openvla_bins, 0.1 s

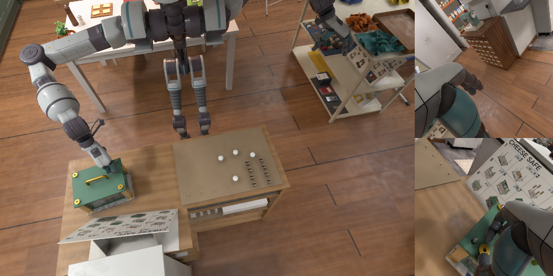R -480 134 1179, -2 44 90, 56 74 -36, 12, tips 24 35 134, 26 81 135, 9 55 93. L 604 -436 1172, 5 51 86, -96 -21 18, 119, tips 22 14 152, 30 -130 154, 6 -130 154. Base. Camera 1210, -4 -52 -86

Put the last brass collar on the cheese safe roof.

128 128 128 128 128 128 20 128 128 128 128 127 128 128 128 128 128 128 128 128 128 128 255 128 128 128 128 128 128 128 128 128 128 128 128
